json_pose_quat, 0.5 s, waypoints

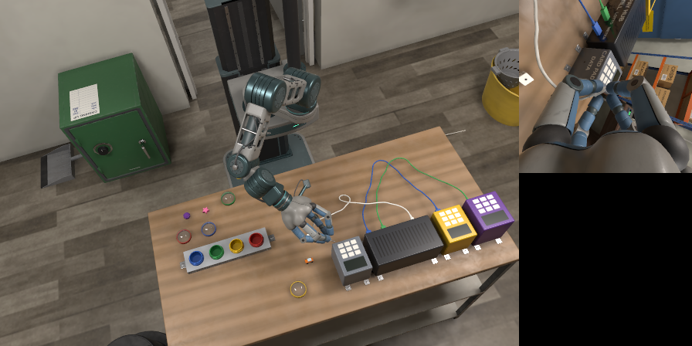R 651 40 925, 57 57 -59, 79 -20 57, 15, tips 0 -19 157, 15 0 155, 0 16 156, -19 0 156. Base. Camera 1169 -155 2186, -53 4 -84, 26 96 -12
{"arm": {"position": [0.651, 0.040, 0.925], "rotation": [0.001, -0.628, -0.632, -0.454], "gripper": 0.015, "thumb": [0.000, -0.019, 0.157], "index": [0.015, 0.000, 0.155], "middle": [0.000, 0.016, 0.156], "ring": [-0.019, 0.000, 0.156]}, "base": [0.000, 0.000, 0.000]}

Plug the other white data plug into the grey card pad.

{"arm": {"position": [0.670, 0.059, 0.906], "rotation": [0.000, -0.629, -0.631, -0.454], "gripper": 0.014, "thumb": [0.000, -0.017, 0.157], "index": [0.015, 0.000, 0.156], "ring": [-0.016, 0.000, 0.155]}}
